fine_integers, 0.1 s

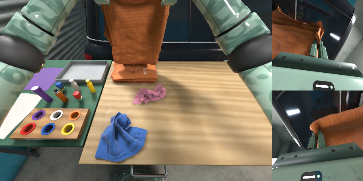R 777 -123 1230, 95 -1 -31, -31 0 -95, 7. L 778 125 1232, 95 0 -31, 31 0 95, 7. Base. Head 0 49. Camera 198 0 1250, 66 0 -75, 0 -100 0
77655,-12327,122999,-14291,14435,-10502,667,77809,12499,123184,14389,14355,10458,737,0,0,0,0,8501

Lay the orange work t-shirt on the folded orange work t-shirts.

79243,-12326,121380,-14109,14254,-10647,637,79394,12500,121556,14146,14112,10655,457,22,5,0,0,8478
